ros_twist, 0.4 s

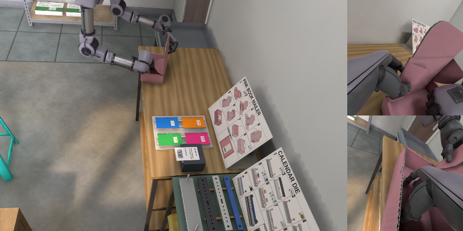R 338 -61 817, -1 1 -100, 32 95 1, 43, tips 14 7 124, 24 88 126, 5 43 74, -11 40 66, -27 38 59. L 440 35 925, -20 -79 -57, -97 25 0, 0, tips 15 -36 122, 21 -54 122, 5 -44 70, -11 -40 61, -27 -38 56. Base. Camera 462 -1528 2039, 4 68 -73, 99 9 14

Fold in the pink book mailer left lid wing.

right_twist: {linear: {x: 0.000, y: 0.000, z: 0.000}, angular: {x: 0.00, y: 0.00, z: 0.00}}
right_gripper: {position: 0.039}
right_thumb: {thumb_x: 0.000, thumb_y: 0.000, thumb_z: 0.000}
right_index: {index_x: 0.000, index_y: 0.000, index_z: 0.000}
right_middle: {middle_x: 0.000, middle_y: 0.000, middle_z: 0.000}
right_ring: {ring_x: 0.000, ring_y: 0.000, ring_z: 0.000}
right_little: {little_x: 0.000, little_y: 0.000, little_z: 0.000}
left_twist: {linear: {x: -0.010, y: 0.002, z: -0.002}, angular: {x: 0.00, y: 0.00, z: 0.00}}
left_gripper: {position: 0.000}
left_thumb: {thumb_x: 0.002, thumb_y: -0.021, thumb_z: -0.010}
left_index: {index_x: -0.002, index_y: 0.019, index_z: -0.009}
left_middle: {middle_x: 0.000, middle_y: -0.001, middle_z: -0.009}
left_ring: {ring_x: 0.000, ring_y: -0.002, ring_z: -0.008}
left_little: {little_x: 0.000, little_y: -0.001, little_z: -0.007}
cmd_vel: {linear: {x: 0.000, y: 0.000}, angular: {z: 0.000}}
